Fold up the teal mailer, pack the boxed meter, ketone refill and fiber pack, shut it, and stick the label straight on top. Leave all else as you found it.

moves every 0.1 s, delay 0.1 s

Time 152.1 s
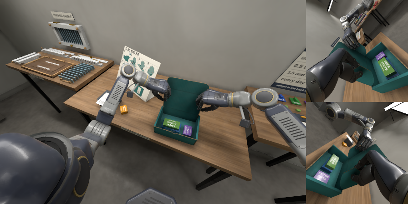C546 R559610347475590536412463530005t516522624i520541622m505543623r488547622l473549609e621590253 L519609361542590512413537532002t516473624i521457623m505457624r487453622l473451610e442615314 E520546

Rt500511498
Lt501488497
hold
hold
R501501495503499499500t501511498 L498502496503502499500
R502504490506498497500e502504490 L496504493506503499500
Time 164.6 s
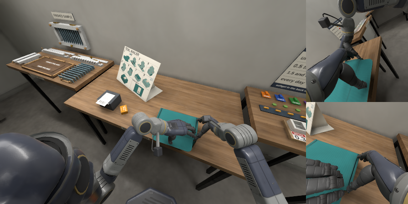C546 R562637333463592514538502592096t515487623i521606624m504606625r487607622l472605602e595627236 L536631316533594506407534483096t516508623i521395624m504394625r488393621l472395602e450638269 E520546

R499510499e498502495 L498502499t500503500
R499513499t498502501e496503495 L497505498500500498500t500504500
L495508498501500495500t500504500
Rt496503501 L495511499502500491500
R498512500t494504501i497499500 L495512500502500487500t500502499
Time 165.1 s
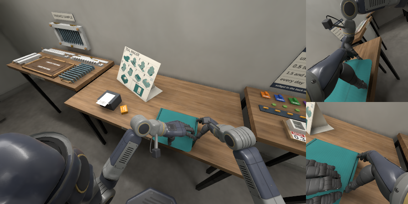C546 R562639334462591515538500593096t519486622i523606624m504606625r487607622l472605602e595628235 L535633316537593506409537484096t515511623i521395624m504394625r488393621l472395602e453639262 E520546

Ri496499500 L495513502502500485500t501503499
Rt493504501 L494514502503500484500
Rt493504501 L494515503503500483500t502503499
Rt492505501i496498501 L495516506503500484500
Ri496498501 L497516509502500487500
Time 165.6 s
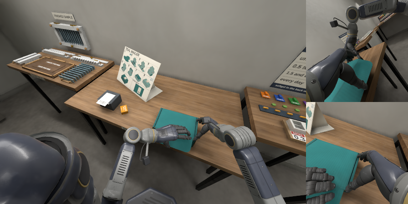C546 R562638334462591515538501593096t518486623i523607624m504606625r487607622l472605602e595627236 L533639316561579511422562486096t515512623i521395624m504394625r488393621l472395602e465635240 E520546

Rt492505501i496497501 L499513510501500491500
Rt492505501i496497501 L500508509501500494500t496498500
Rt491505501i496497501 L501497509t495497500
Rt491506501i496497501 L502486509t494496500
L503479509t493495501
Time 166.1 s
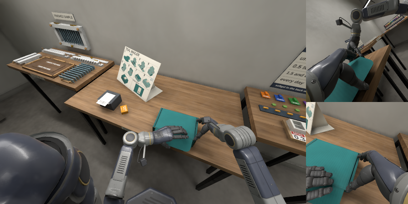C546 R562638334462591515538501593096t517487623i521607624m504606625r487607622l472605602e595627236 L533642320572568513433573487096t520514622i521395624m504394625r488393621l472395602e467634239 E520546

Rt490506501i497496501 L503476510t493494501
L504475512t492493502
Rt489506501i498494502 L506476514t492493501
Rt487505500 L507480516501501498500t491494501
Ri500492503 L507484518
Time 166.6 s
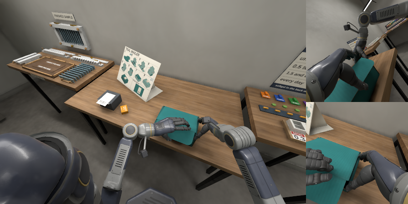C546 R563638334463591516539500592096t518488623i519609623m503607625r487607622l472605602e595628236 L535630324572569513433573487096t517513622i521395624m504394625r488393621l472395602e461637248 E520546

Rt486505500i500492503m502499500 L507490518501501498500t493496500
Ri501492503 L507496518
Rt485506500i501491503 L507499516500500501500
Rt484506500i501491503 L507501513500500504500t496498500
Ri501491503 L507504509499501509500t498499500
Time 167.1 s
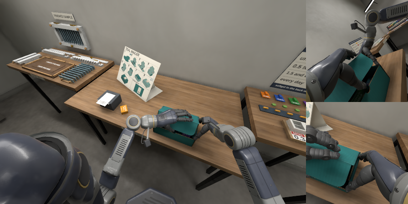C546 R563638334463591516540500592096t518487623i520608623m504606625r487607622l472605602e595628236 L538626333572568513433574487096t513509623i521395624m504394625r488393621l472395602e454639261 E520546

Rt483507500i501490503 L508506505498501514500e486497531
L507506502498500516500t498498501e486495532
Rt483507500 L505506500498500516500t498498501e490494532
Rt482508500i502489504 L504507498497501517500i502505502
L503508496497501518500t497496501i503508504
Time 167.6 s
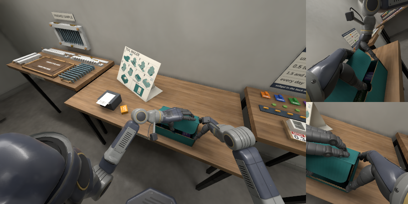C546 R563638334463591516541500591096t518487623i520608623m504606625r487607622l472605602e595628236 L540628335555583510418556484096t515512622i519388621m504393625r488393621l472395602e448637276 E520546

Rt482508499i502488504 L501508495497501519500t496495501i503511504m501501500
L500508494497501519500i503512504
Rt481508499i502488504 L498507493498501518500i501509503
Rt481509499 L497512490497502519500
Rm499500500 L497516490496502520500i503512504m500501500
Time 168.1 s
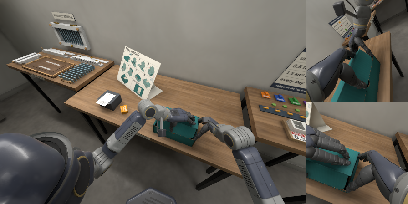C546 R563638334463591516541501591096t516486622i520606624m505606625r487607622l472605602e595628236 L539630332529596506406529482096t513508623i520390622m504393625r488393621l472395602e447632292 E520546

R498511499t482509500i502488504 L498520491495502521500t501502500i504515506m501504501
R499504498t483509500 L498525492494502522500t502504500i504519507m502507502
R501495498t482509500 L498530492494503522500i505522508m503510503
R506485497500491500500t482508499i503489503 L498534492494504520500t502502500i505527510m503514505
R511477497501485500500t501500500 L498535492t501501500i505531511m504518506
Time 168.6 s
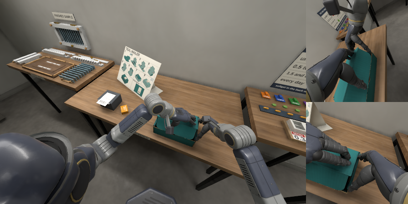C546 R563638334463592515541502591096t510490623i520603625m504606625r487607622l472605602e596627237 L538629331511599505403512479096t514511623i518382618m501383621r488393621l472395602e449626303 E520546

R499507502500504500500t513494501i503500500 L502501501500500500500t501499501i505537512m505523506r500503500l500502501
Rt516493501i500507498 Li505541513m505527506
Rt511495500i498510497 Li503530506m502513501r500502500
Ri498509498 Li501511501m499497499
Lt498497501m498491499
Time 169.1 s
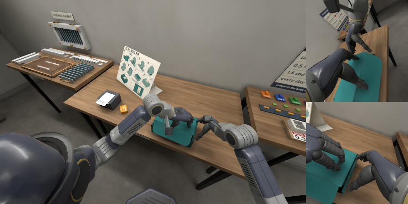C546 R563636333463592514540502592096t513488623i522601626m504606625r488607622l472605602e595627236 L538629331513599505403514479086t517512623i523418629m506406627r488396622l472397603e448627300 E520546

L499500498i501495500m498492499
Lt497497501i501490499m499496499
L499500499i501486498
Li499481497
L499501499i498481496
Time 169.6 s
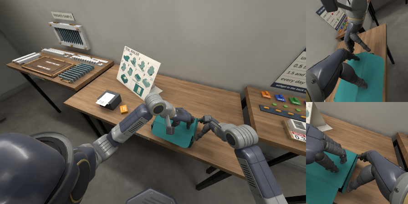C546 R563637333463592514540502592096t515488623i521604625m504606625r488607622l472605602e595627236 L537629331510599505403511479089t516510624i524416629m504397625r488396622l472397603e449626302 E520546

L499503499t498499500i498485496
L500505500i498492498
L500506500
L500506500t498499500
Lt498499500
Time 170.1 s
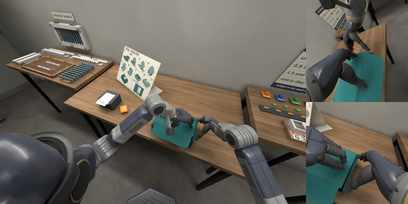C546 R563637333463592514540502592096t515488623i521604625m504606625r488607622l472605602e595627236 L537631331509599505403510479096t515510624i521397625m504396625r488396622l472397603e449627301 E520546

L499501499
hold
hold
R494501499500504500500 L498498496500502497500t499502499i500498499m500497500r500497500l500498499
R489503499501508500500 L496495491500504493500
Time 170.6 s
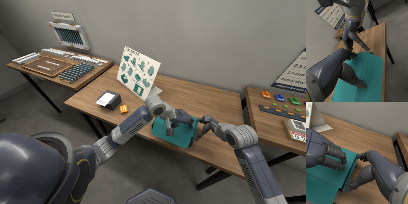C546 R563637333463592514540502592096t515488623i521604625m504606625r488607622l472605602e595627236 L537632331510599505403510479096t514510624i521396625m504396625r488396622l472397603e448627300 E520546

R491506498 L493493487500506490500t500502499r500498500
R496508498 L491492484501508488500t501501500
R498511499 L490492483501507486500
R498513499i499501500 L489493483501505484500
R498513499499500499500 L488495484501503483500t501500500
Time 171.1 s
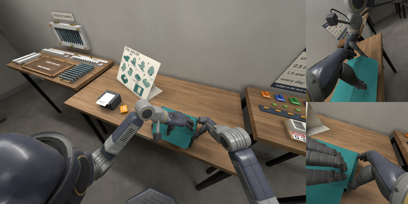C546 R560638333464591518546501589096t517487623i522605624m504606625r488607622l472605602e591629235 L535628324529596504405529490096t514512623i521394624m504394625r488393621l472395602e446634286 E520546

Rt497502500 L487497486501501484500
Rt496502500i497500500 L488500489501501484500
Rt495502500 L489503491501501484500
Ri496499500 L490505493501500486500
Rt494502500 L492506494501500489500
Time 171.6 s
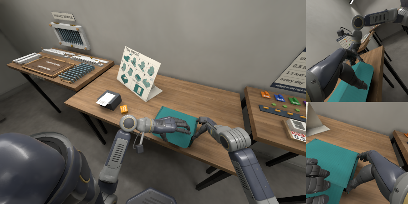C546 R561638334464591518546501589096t518487622i523607624m504606625r488607622l472605602e591629236 L529626317558581505419559494096t515512623i521394624m504394625r488393621l472395602e458638254 E520546

Rt494502500i496499500 L494506496501500491500
Rt493501499 L495505498500500493500e516495486
Rt493499499i496498500 L497503499500500496500
Rt493497498 L499501500
Rt492497498i496498501
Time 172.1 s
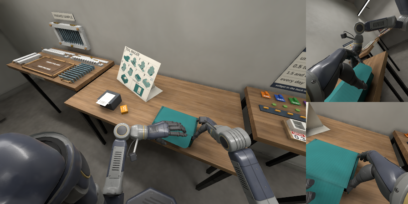C546 R561638334464591519546500589096t517487622i522607624m504606625r488607622l472605602e591629236 L527628315571570507430571494096t515512623i521394624m504394625r488393621l472395602e469635242 E520546

Rt492498498i496497501
hold
hold
Rt492498499
L501500501
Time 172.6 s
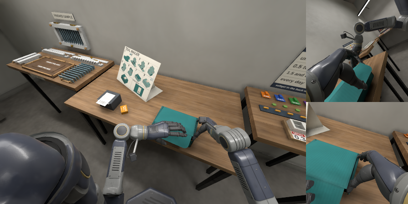C546 R561638334464591519547500588096t515486621i521606624m504606625r488607622l472605602e591630236 L527628315571570507430571495096t515512623i521394624m504394625r488393621l472395602e469635242 E520546

hold
Ri497497500
Rt493499498i497496501
Ri497495501
Rt492500498i497492502
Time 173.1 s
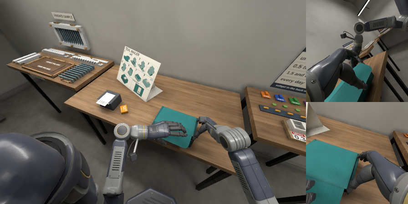C546 R561638334464591519547500588096t515486621i521606624m504606625r488607622l472605602e591629236 L527628315571570507430571495096t515512623i521394624m504394625r488393621l472395602e469635242 E520546

Rt490500498
Rt492500499i497490503
Ri497488503
Rt495499499
Rt495500499i497487503
Rt499500499i497486503
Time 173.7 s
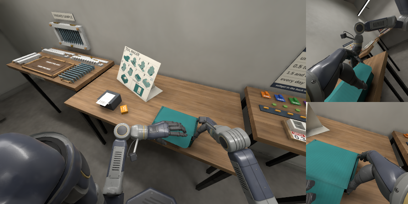C546 R561638334464591520547499588096t515485621i521605624m504606625r488607622l472605602e591630235 L527628315571570506430571495096t515512623i521394624m504394625r488393621l472395602e469635242 E520546

hold
Rt496501500
Rt495501500
Rt495502500
Rt495502500
Rt497503501
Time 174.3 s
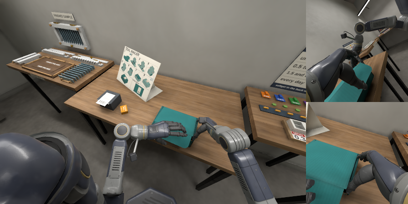C546 R561638334465591520547498588096t516484620i521605624m504606625r488607622l472605602e591630235 L527628315571570507430571495096t515512623i521394624m504394625r488393621l472395602e469635242 E520546

Rt496503501
Rt497504501
Rt500504502
Rt495505502
Rt495506502
Rt495506502
Rt496507502
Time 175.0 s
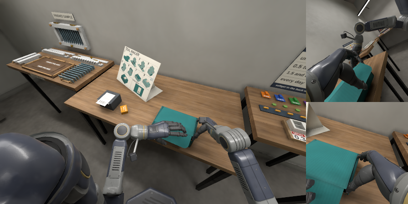C546 R561638334464591520546499589096t517485621i522605624m504606625r488607622l472605602e591630235 L527628315571570507430571495096t515512623i521394624m504394625r488393621l472395602e469635242 E520546

Ri496487503
Rt498507502
Rt496508502
Rt495509502
Ri495487503
Rt496509502
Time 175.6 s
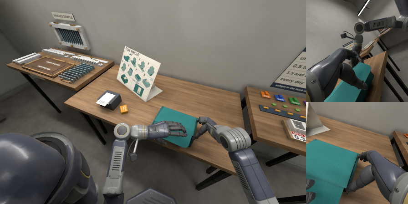C546 R561638334464591519546500589096t517486622i521605624m504606625r488607622l472605602e592629236 L527628315571570507430571495096t515512623i521394624m504394625r488393621l472395602e469635243 E520546

hold
Rt496509502
hold
Rt496510502i497487503
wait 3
Rt496511502
hold
Rt496511502
Rt496510502
Rt496508501
Rt496507501i498486503
Rt495506500
Rt495505500
hold
hold
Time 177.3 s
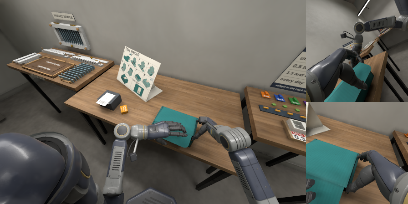C546 R561638334464591519546500589096t518486622i521605624m504606625r488607622l472605602e592629236 L527628315571570507430571495096t515512623i521394624m504394625r488393621l472395602e469635243 E520546

hold
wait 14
L500508501
L500516501
L501518503
L503514506
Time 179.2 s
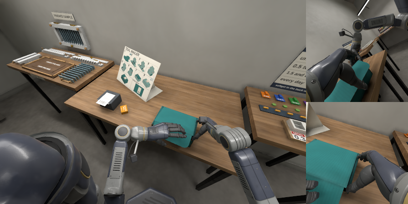C546 R561638334464591519546500589096t517486622i521604624m504606625r488607622l472605602e592629236 L527633315571570507430571495096t515512623i521394624m504394625r488393621l472395602e470635242 E520546

L504507510
L505501512
L505493511
L504486510
L504484511
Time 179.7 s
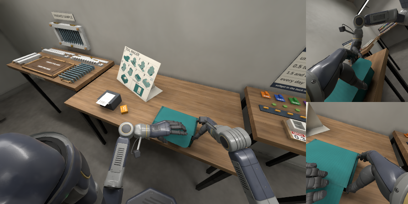C546 R561638334464591519546500589096t517486622i521604625m504606625r488607622l472605602e592629236 L529633320571571506430571495096t516512623i521394624m504394625r488393621l472395602e465637247 E520546

L505485513
L506488514t498499500
L506491513t497499500
L504495508t496499500
hold
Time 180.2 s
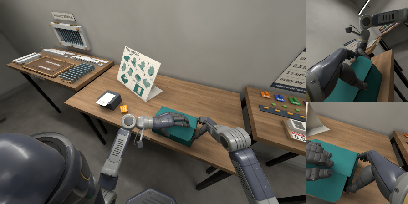C546 R561638334464591519546500589096t517486622i521604624m504606625r488607622l472605602e592629236 L532626327570571506430571494096t517513622i521394624m504394625r488393621l472395602e455639259 E520546

Ri498487503 Lt496498500
Lt496498500
L500501502500501500500
Lt497498500
Lt497497500
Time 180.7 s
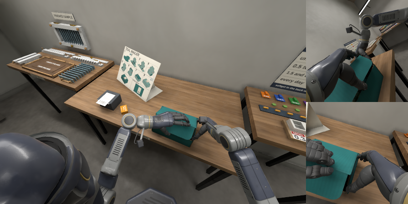C546 R561638334464591519547500589096t517486622i521605624m504606625r488607622l472605602e592629236 L532626327571571506430571494096t516512622i521394624m504394625r488393621l472395602e454639260 E520546

Lt497496500
Lt497496501
hold
Rt494506501
L500500501
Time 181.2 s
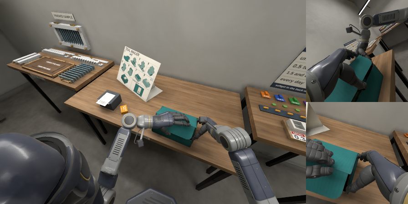C546 R561638334464591519547500588096t517486622i521604625m504606625r488607622l472605602e592629236 L533626327571571506430571494096t515509623i521394624m504394625r488393621l472395602e454639260 E520546

hold
Rt494507501
hold
Lt498499500
Ri497487503
hold
Lt499499500
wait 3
Lt499499500
hold
Ri498487503
Lt499499500
hold
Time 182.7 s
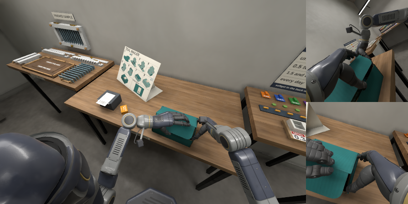C546 R561638334464591519547500589096t517486622i521605625m504606625r488607622l472605602e592629236 L532626327571571506430571495096t515508623i521394624m504394625r488393621l472395602e454639260 E520546

hold
hold
hold
hold
L502499507500500499500
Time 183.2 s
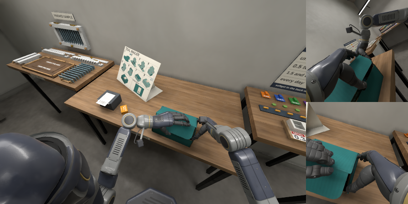C546 R561638334464591519547500588096t517486622i521605625m504606625r488607622l472605602e592629236 L532626327571571506430571495096t516508623i521394624m504394625r488393621l472395602e454639260 E520546

L505497514500500498500
L507497517
L507499517
L507501515500500501500
L507502512500500503500t496498501e488495521
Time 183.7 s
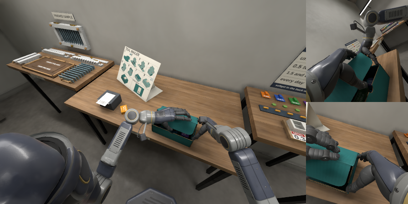C546 R561638334464591519547500588096t517486622i521605625m504606625r488607622l472605602e592629236 L535625334572570506431572494096t517509623i521394624m504394625r488393621l472395602e449638269 E520546

L504502507e491496514
hold
L501501501t496497500
Lt496498500
hold
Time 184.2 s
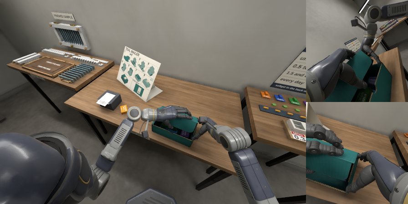C546 R561638334464591519547500588096t517486622i521604625m504606625r488607622l472605602e592629236 L537626336570571506429570494096t515509623i521394624m504394625r488393621l472395602e445637275 E520546

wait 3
Lt498498500
Li501501500
Rt494507501 Li501502501
Li500504501
Li500506502
hold
Li500507502
Li500507502
Li500508502
Li500508502
Rt493507501 Li500509502
Li500510502
Li500511503
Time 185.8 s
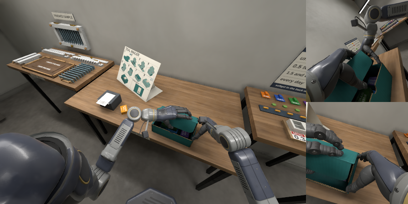C546 R561638334464591519547500588096t517486622i521604625m504606625r488607622l472605602e592629236 L537626336570571506429570494096t516510623i521398625m504394625r488393621l472395602e445637275 E520546

Li500512503
hold
Li500510502
hold
hold
hold
Lt496497500
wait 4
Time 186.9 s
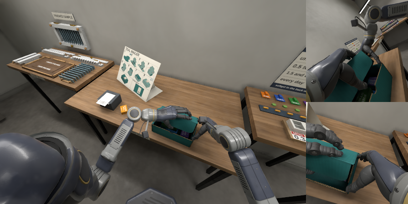C546 R561638334464591519547500588096t517486622i521604625m504606625r488607622l472605602e591629236 L537626336570571506429571494096t516510622i521399625m504394625r488393621l472395602e445637275 E520546

hold
Lt495498500
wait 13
Lt496498500
hold
hold
Lt496498500
Li500509502
hold
hold
hold
hold
Lt497498500
hold
hold
hold
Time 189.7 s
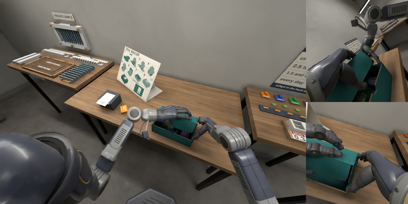C546 R561638334464591519547500588096t517486622i521604625m504606625r488607622l472605602e591629236 L537626336570571506429570494096t516510622i521400626m504394625r488393621l472395602e445637275 E520546

Lt496498500
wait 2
L502504503500500506500
L505507504500500511500
L507508503500501513500
L506509502499501514500
L505508500499501515500
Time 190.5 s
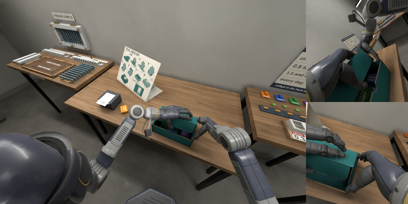C546 R561638334464591519547500588096t517486622i521604625m504606625r488607622l472605602e592629236 L538628337561579506422562493096t517510622i520400626m504394625r488393621l472395602e443635281 E520546

L504507499499501515500i501508502
L503506498499501515500
L501505497500501514500
L501504498500500508500i501502500
L501502499500500503500i501501500
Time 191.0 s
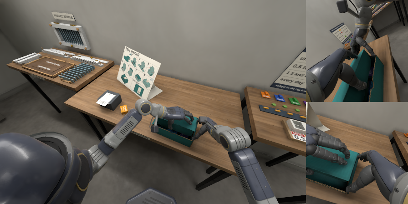C546 R561638334464591519547500588096t517486622i521604625m504606625r488607622l472605602e592629236 L539632336539592503408539493095t516509622i521405627m504394625r488393621l472395602e441630294 E520546

Li501500500
hold
Li501500500
Li501499500
hold
Li501499499
Li500499499
hold
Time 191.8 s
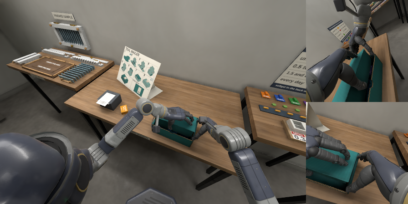C546 R561638334464591519547500588096t517486622i521604625m504606625r488607622l472605602e592629236 L539632336536593503407537492096t516509622i521402626m504394625r488393621l472395602e441630294 E520546

Li500502501
Li500503501
Li500504501
Ri499487503 Li500502500
Li500502501
Li501503501
Rt494507501
Li501501500
Ri498487503
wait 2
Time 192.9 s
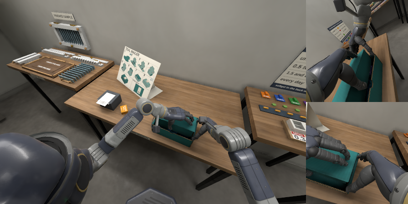C546 R561638334464591519547500588096t517486622i521604625m504606625r488607622l472605602e592629236 L539632335537593503407537492096t516509622i521402626m504394625r488393621l472395602e441630294 E520546

hold
hold
hold
hold
Li500501500
hold
hold
hold
hold
hold
Li500502500
Li500502501
Li500503501
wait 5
Li501502500
hold
Ri497487503 Li501503501
Li501504501
Li500505501
Li500503500
Li500502500
hold
Ri498487503
Li501503501
Li501504501
hold
hold
Li500505501
hold
hold
Li500505501
hold
hold
Li500505501
hold
hold
Ri499487503
hold
R498509500 L499501499500501504500
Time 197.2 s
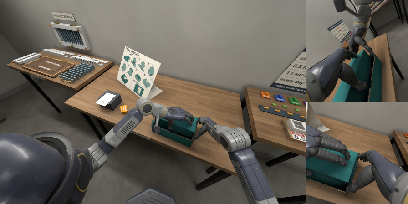C546 R561638334464591519547500588096t517486622i521604625m504606625r488607622l472605602e592629236 L539632335537593503407537492096t516509622i521403626m504394625r488393621l472395602e441630294 E520546

R499500500 L497501496499501509500
R503490499499497499500e512493505 L496502493499500513500i501506501
R509480497499491500500i499489502 L495503492499500516500
R514477494499485500500t502498501i500504499 L495505491499501517500
R516480492500480500500t503496500i501512497 L496506492499501516500
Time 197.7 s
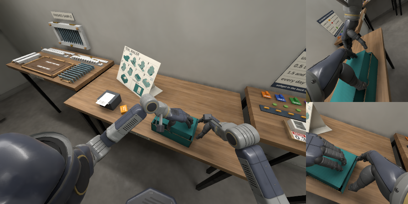C546 R563632332463592514539502592091t511492623i520591627m504606625r488607622l472605602e596626237 L536633332517599501402517492095t515508622i521403626m504394625r488393621l472395602e441626301 E520546

R518485492500477500500t503496500i501513497 L497507495499501515500t500501501
R519487492500476500500t502498500i501508498 L497508497499500514500t502504501
R518487492500476500500 L498509499499500511500
R517487492500476500500 L499508499i500502501
R515488493500478501500e517481505 L499503499500500502500t501501500i500491499
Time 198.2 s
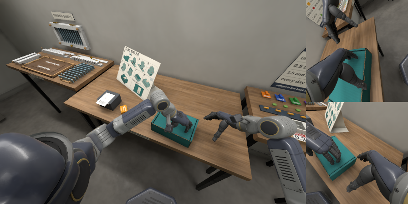C546 R573624327461592497496502600096t515487623i521606624m504606625r488607622l472605602e607617237 L534636331494600500401494492096t514512623i521408627m504393625r488393621l472395602e445619311 E520546

R513489494500480501500 L498495499i500488497m500501501e501493508
R512490495500483500500 L496484501i500488496
R509492495500486500500 L490475504
R505494496501491500500 L484474506
R501497497501496500500 L480477508
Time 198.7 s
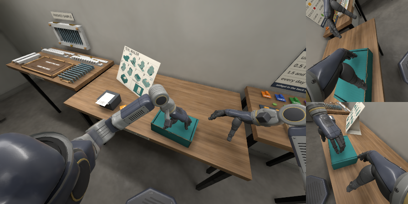C546 R580619324463592484464501593096t515488623i521606624m504606625r488607622l472605602e614609240 L531629332492600500401492492096t515512623i521399626m504394625r488393621l472395602e445615315 E520546

L480481508
L482485507i500496499
L487490505
hold
hold
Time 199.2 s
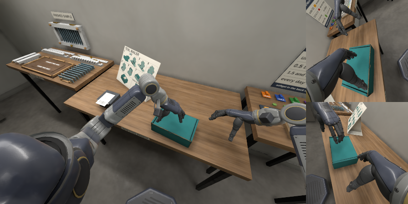C546 R580619324464592484462501593096t515488623i521606624m504606625r488607622l472605602e615608240 L522621335492600500401492492096t515512623i521395624m504394625r488393621l472395602e441612317 E520546

hold
hold
hold
R499500500 L498500499
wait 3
Lm500501500
Li498500500m500515500r500508501l500502501
